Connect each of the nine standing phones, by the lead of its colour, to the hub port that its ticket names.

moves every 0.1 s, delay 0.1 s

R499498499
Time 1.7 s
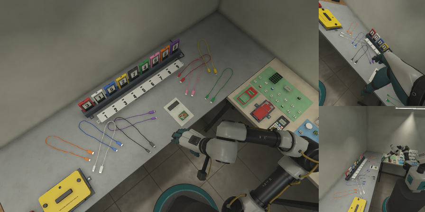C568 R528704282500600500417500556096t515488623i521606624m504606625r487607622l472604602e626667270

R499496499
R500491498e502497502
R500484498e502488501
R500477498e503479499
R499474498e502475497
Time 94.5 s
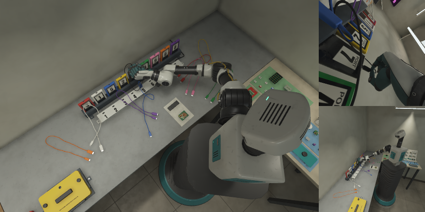C568 R460737407435483574427487433000t516540607i519552609m507545563r490543556l478542551e584721384

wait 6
R500502499
R500504499
R500505499
R500507500
R500508500
R500509500
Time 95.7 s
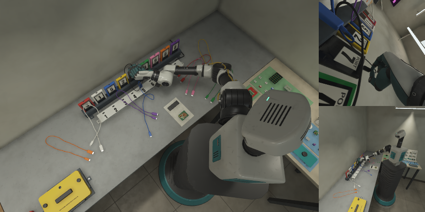C568 R460737407435482574427487433000t515540607i519553609m507545563r490543556l478542551e583722383

R500511500
R500512500
hold
R500510500
hold
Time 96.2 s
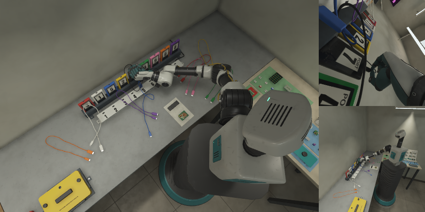C568 R459738407435482574427486433000t515540607i519553610m507545563r490543556l478542551e583723383

hold
R500505499i507475477
R500500499500500499500t506518486i505482484m500500502r500499502l500499501
R500499499500499500500t503503496i501498494m499499507r500499504l501499503
Rt503491500i499511498r500497507l501498507
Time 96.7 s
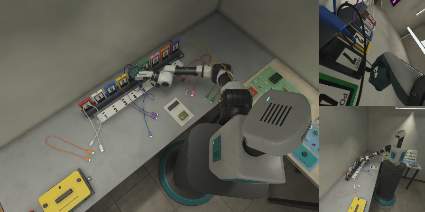C568 R459738407435483574427486433000t515540607i519553609m507544564r490542557l478541551e583722383

Rt503488502i499513499m500499509r500498508l501498506
R501500497t502486503i498513501
R502499496t502490502i499505501m500500504l500499502
R504499494t501497499l500500502
R509501488t500502498r500500501
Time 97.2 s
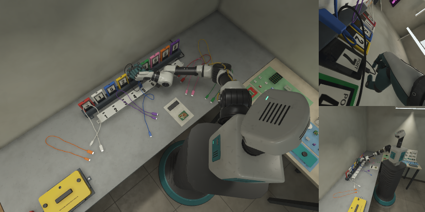C568 R460738406434483574428486432014t518525608i517566608m506543574r490540565l479539558e584722383

R514502482i500499500
R517503480
R516503481
R510501487
hold
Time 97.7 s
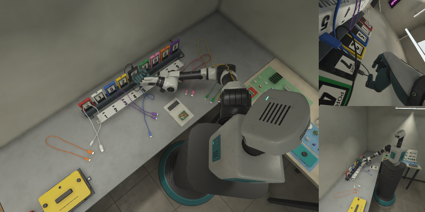C568 R467740398434483574428486432011t518528606i517566608m506543574r490540566l478539560e590722381

R500499499
hold
hold
hold
R502492500500505505500t499497500i500504499
R506485503499511510500
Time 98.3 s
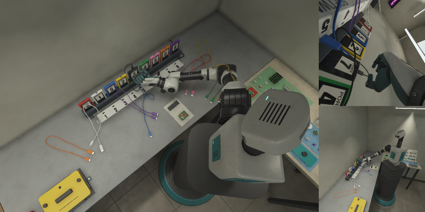C568 R468741397434483574428486432011t518528606i517566608m506543574r490540566l478539560e591722381

R511478508498517514500t499497500
R515473513497522515500i500501500
R518472520494526511500
R520474526492527506500
R519478528491524499500
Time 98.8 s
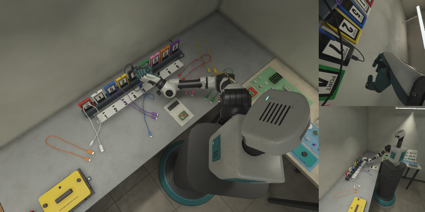C568 R475729404466477591415466460016t517525606i517569607m506543574r490540566l478539560e590731372

R516483529490520494500
R513487527490515489500
R511489526490513486500
R510492524491511482500
R510495522491511480500
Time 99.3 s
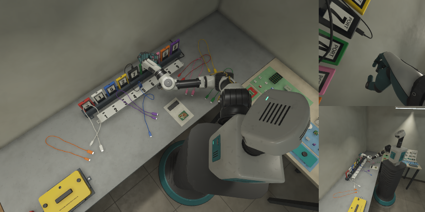C568 R486722421499497600403477499016t517525606i517569607m506543574r490540566l478539560e588727377

R512500520490511477500
R512503519488510475500
R511504515488509476500
R509505511488508479500
R505505505488506485500
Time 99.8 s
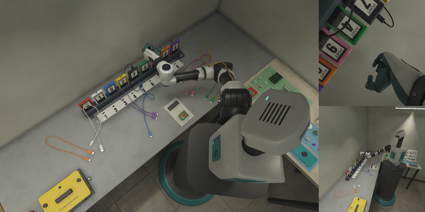C568 R492724431517512598403516515016t517525606i517569607m506543574r490540566l478539560e585720384

R501503500490503490500
R499501498494501495500
R499500499498501498500
hold
hold
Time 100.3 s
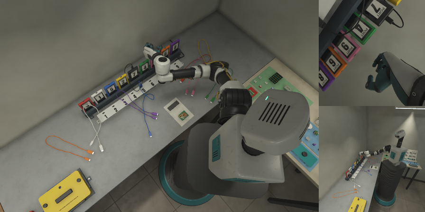C568 R494727432526522594408535517016t517525606i517569607m506543574r490540566l478539560e580721385

hold
B500500497
B499498487
B497496472
B496495458
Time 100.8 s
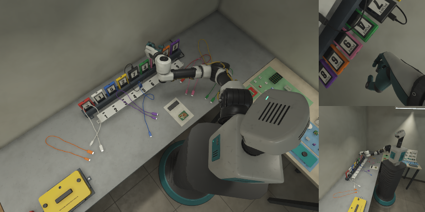C568 R498727435529521593408535520016t517525606i517569607m506543574r490540566l478539560e581721384

B495494447
B493492438
B492491432
B493491430
B493492429
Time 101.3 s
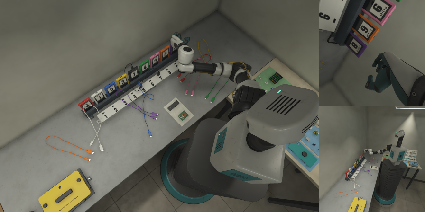C568 R541727451549522585415535540016t517525606i517569607m506543574r490540566l478539560e608721383

B493492432
B494492439
B495494449
B496495460
B497497474
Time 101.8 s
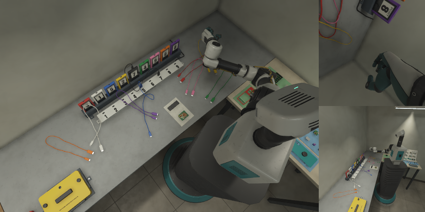C568 R587727456567522571427535558016t517525606i517569607m506543574r490540566l478539560e638721374

B499498488
hold
hold
R498499500
hold
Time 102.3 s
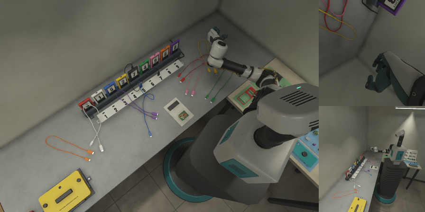C568 R593727456569522569429535561016t517525606i517569607m506543574r490540566l478539560e643721372

hold
R504505504494504499500
R509512508487508499500
R510520512479510500500
R511527513472510501500
